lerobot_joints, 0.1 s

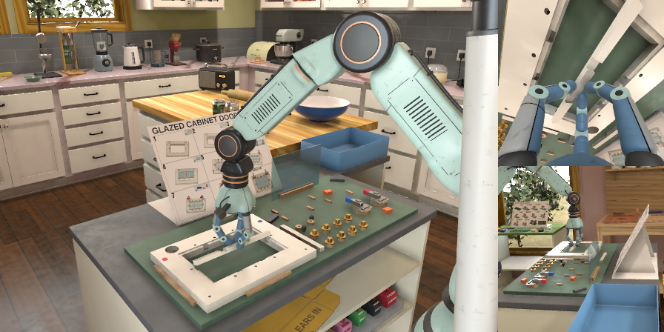R joints -21 30 99 -3 44 23, 463 187 60, 0 1 -100, 100 0 0, 13, tips 0 -17 146, 10 8 145, -10 8 145. Torso joints 274. Base. Camera -227 728 586, 71 -60 -35, -64 -77 0
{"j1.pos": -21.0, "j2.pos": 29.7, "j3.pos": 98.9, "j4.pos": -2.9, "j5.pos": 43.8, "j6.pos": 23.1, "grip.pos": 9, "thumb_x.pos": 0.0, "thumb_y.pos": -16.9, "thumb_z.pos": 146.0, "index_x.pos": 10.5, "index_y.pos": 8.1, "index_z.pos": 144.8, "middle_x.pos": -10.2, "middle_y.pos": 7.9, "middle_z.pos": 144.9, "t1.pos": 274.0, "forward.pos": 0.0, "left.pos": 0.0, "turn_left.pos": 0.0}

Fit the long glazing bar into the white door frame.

{"j1.pos": -21.6, "j2.pos": 28.2, "j3.pos": 102.1, "j4.pos": -5.5, "j5.pos": 39.4, "j6.pos": 25.7, "grip.pos": 0, "thumb_x.pos": 0.0, "thumb_y.pos": -13.6, "thumb_z.pos": 144.4, "index_x.pos": 8.6, "index_y.pos": 5.1, "index_z.pos": 143.5, "middle_x.pos": -8.3, "middle_y.pos": 4.9, "middle_z.pos": 143.5, "t1.pos": 274.0, "forward.pos": 0.0, "left.pos": 0.0, "turn_left.pos": 0.0}
